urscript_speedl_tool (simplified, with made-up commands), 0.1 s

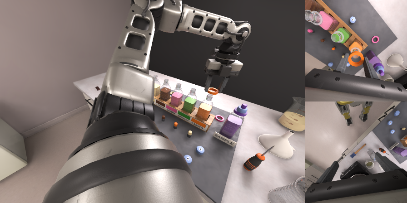R 308 82 -72, 0 100 0, -28 0 96, 110. L 267 235 405, 0 100 0, 98 0 -20, 43. Base. Head 74 37. Camera 463, 0 60 80, 100 0 0

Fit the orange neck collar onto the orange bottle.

right: speedl(in_tool([0.000, 0.000, 0.000, 0.00, 0.00, 0.00]), a=5)
right: rq_move(0)
left: speedl(in_tool([0.004, -0.004, 0.025, 0.00, 0.00, 0.00]), a=5)
left: rq_move(177)
set_base([0.000, 0.000, 0.00])
set_head([0.00, 0.00])
